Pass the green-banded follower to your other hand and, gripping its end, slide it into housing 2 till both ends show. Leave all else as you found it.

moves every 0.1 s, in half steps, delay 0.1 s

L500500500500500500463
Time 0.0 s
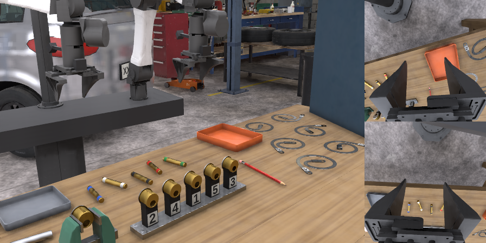C517 R425566521501600501584499554075 L510564560501600500584499554075

L496506485498496498500
L490514459495492497500
L479524428493486493500
L467534404491480491500
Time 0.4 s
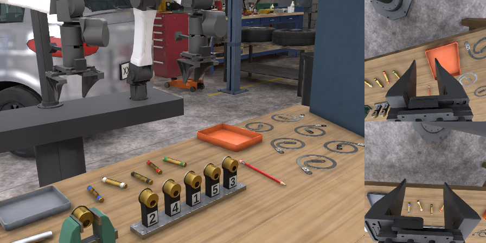C517 R425566521501600501584499554075 L509565556502600499583499556038

L460538387488476488500
L461540379488474486500
L460540375486474486500
L457544371486476488500
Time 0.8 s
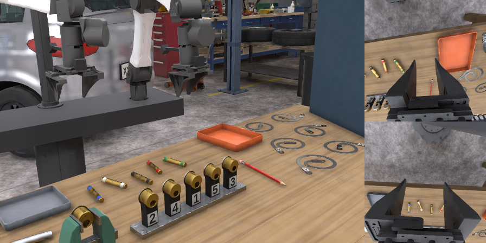C517 R425566521501600501584499554075 L502571537510599493574497567038

L456544373486476488500
L456546375488476488500
L465556382488476488500
L478574396488476488500
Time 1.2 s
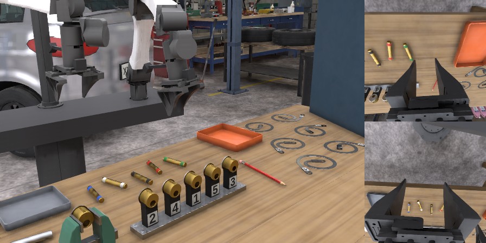C517 R425566521501600501584499554075 L495579515519597487563498578038

L490582423493482491500
L501578453
L504556477
L502530488
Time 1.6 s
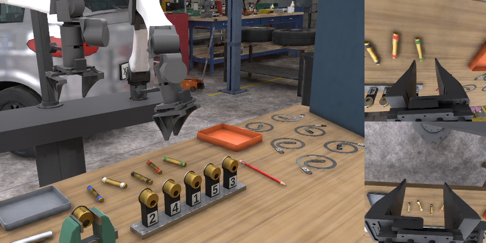C517 R425566521501600501584499554075 L494592503525596485555499583038

L501512492498498498500
hold
hold
L504518499
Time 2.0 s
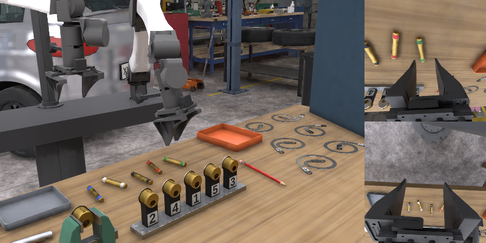C517 R425566521501600501584499554075 L494594501525595483555500583038

L505534493
L506552485502502498500
L507566481
L510564476
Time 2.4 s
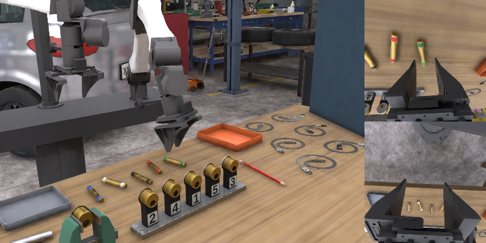C517 R425566521501600501584499554075 L495600500525595484556499583038

L510554476
L509534482
L504518489498502498500
L501512494
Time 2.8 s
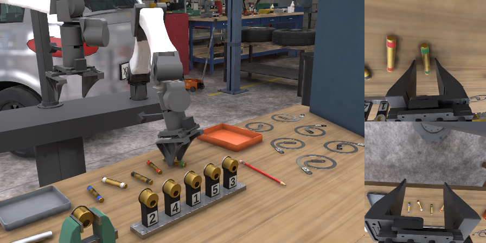C517 R425566521501600501584499554075 L496607497525595483556500583038

hold
L503512506504500499490
L504512510
L506514513
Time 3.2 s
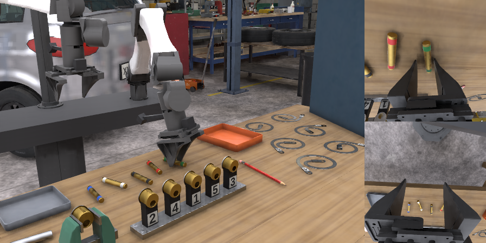C517 R425566521501600501584499554075 L497607495526595482556501583028

L504516514504500499472
hold
hold
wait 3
R510504486498502490460 L503496518506500501500
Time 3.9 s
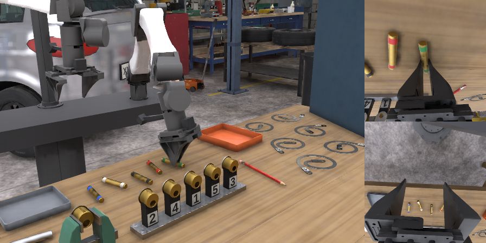C517 R425566521501600501584499554075 L497607495526595481556502583011

R522508472497502480460 L501478516502502502500
R537510454495504468470 L500458510495502507500
R547508440494506462500 L497442492484504513500
R555510435495506456500 L490432477475506518500
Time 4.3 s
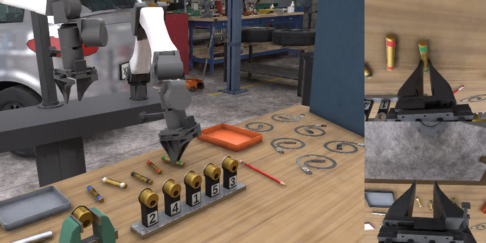C517 R428567517510600499584492553032 L497606497524595481556502583011

R556512434495506454500 L482434464471508521500
R557512436495506452500 L475446455469508521500
R557512438493506453500 L470458448469508521500
R559510436493506453500 L465468447469508521500
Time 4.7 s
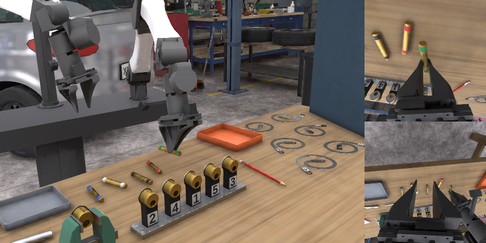C517 R438570506535594495582472551032 L494596492512594467558521579011

R556510434493506455500 L469472442469506523500
R556508430495508454500 L470472440469506523500
R554508429495508454500 L465470435469506521500
R556512432493506453500 L469472434469506521500
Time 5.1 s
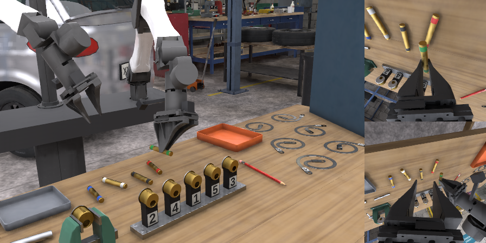C517 R448572495559580490573453549032 L488592483498587451557541571011

R557522438493506455500 L472476438471506521500
R559528450495506456500 L472480450475506518500
R559532462495506458500 L476480461480504515500
R553530477497504468500 L484482474
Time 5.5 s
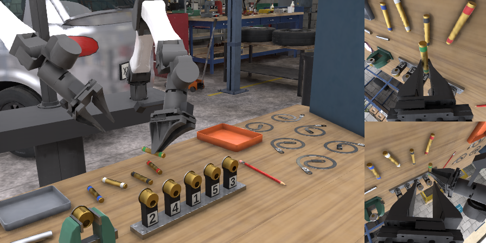C517 R459574484578560484559436548032 L483589474487578439554558562011

R545528487499504480500 L490488485493502505500
R527520490498502490500 L494492491
L496492490
hold
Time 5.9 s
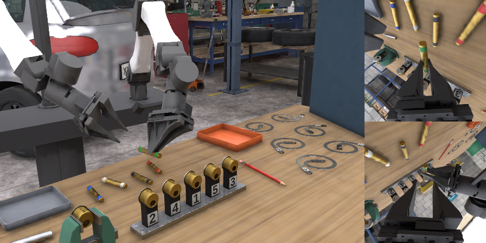C517 R467579481586547482550428549032 L482588472484575436552562559011

hold
R514512502502500498500
R525522504
R535532507501498496500
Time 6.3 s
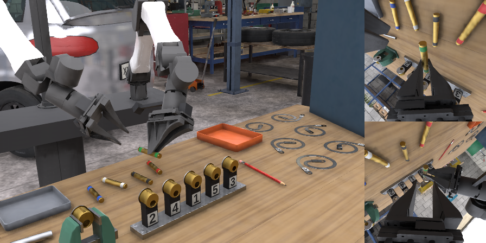C517 R467579481586547482550428549032 L482588472484575436552562559011

R542536508501498496500
R547536503501496496500
R548536498503496495500
R544530497
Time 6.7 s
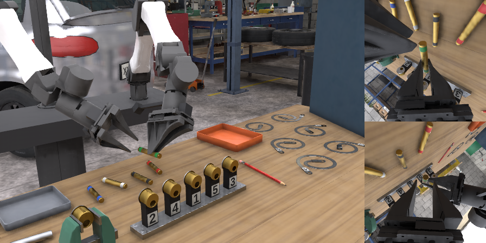C517 R473585482587546483548427548032 L482588472484575436552562559011

R534524499
R523514503502498498500
hold
hold
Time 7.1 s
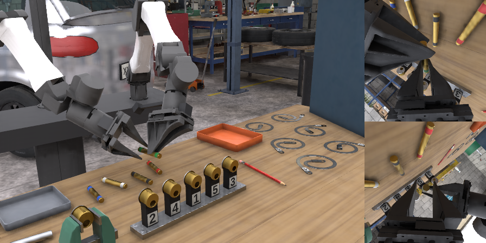C517 R479589481588544485546425548032 L482588472484575436552562559011

R505502503500500500468
hold
hold
hold
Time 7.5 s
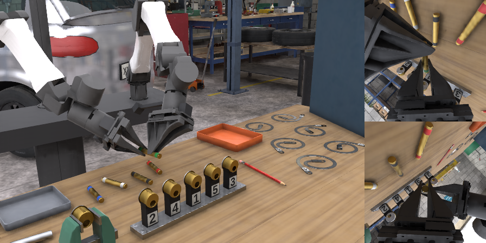C517 R480589481589544485545425548012 L482588472484575436552562559011

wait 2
L496492490494502501521
hold
L494492491
hold
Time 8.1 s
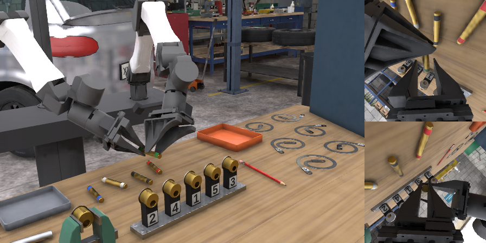C517 R480589481589544485546425548012 L482588471484574435553562558032

L497488505
L501476518498500502500
R499504492500502498500 L510462535
R494504475500504498500 L528448552
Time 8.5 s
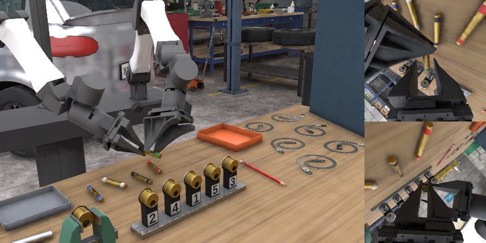C517 R480589481588544485546425548012 L482586473484574435552563558032

R488502451499508494500 L550448559500500500500
R479500418498514490500 L566462558502500500500
R475494393498520486500 L567476550
R475488380498520484500 L555488540504500499500
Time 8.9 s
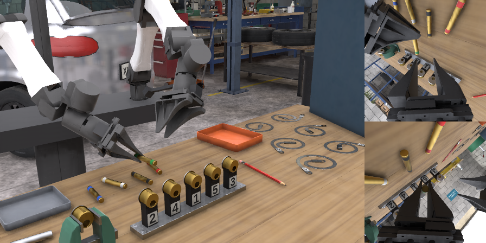C517 R477592472588543480547424545012 L491578482484574435552563558032

R479488378498520484500 L537492527
R483488377495520483500 L522490513
R495486389496518485500
R508484410496514486500 L504488499
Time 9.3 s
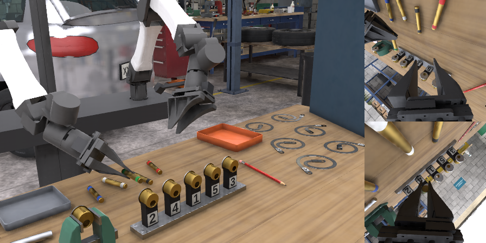C517 R472593452587538469548421539012 L497579487484576437552561560032

R519482430496510486500
R520484448
R517486467
hold
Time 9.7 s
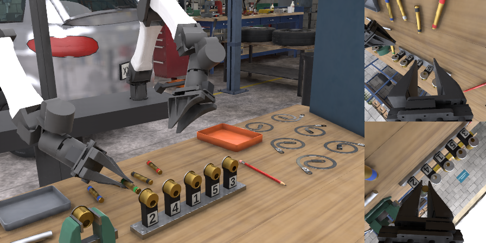C517 R474592441587534464547420537012 L497578487484576436552561560032

hold
hold
R506488489
R510488484
